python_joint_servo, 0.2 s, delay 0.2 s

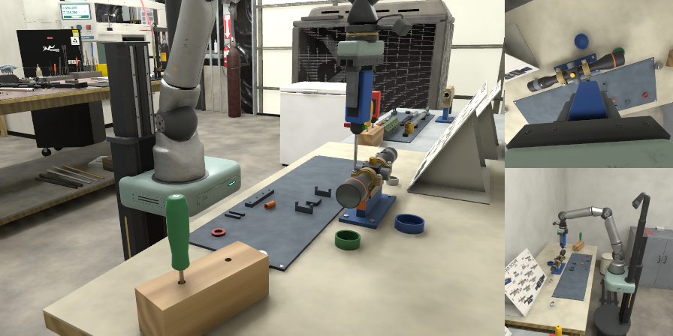R joints 17 18 22 86 -7 77 19, 546 1 259, 1 -1 -100, -23 -97 0, 42. Torso joints 470. Base. Camera 785 -859 378, -48 82 -30, 87 50 -2
arm.servo_j([0.293, 0.312, 0.385, 1.507, -0.125, 1.341, 0.339])
arm.gripper.move(0.042)
torso.move(0.470)
base.move(0.000, 0.000, 0.000)

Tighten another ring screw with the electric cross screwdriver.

arm.servo_j([0.293, 0.314, 0.385, 1.512, -0.125, 1.334, 0.340])
arm.gripper.move(0.001)
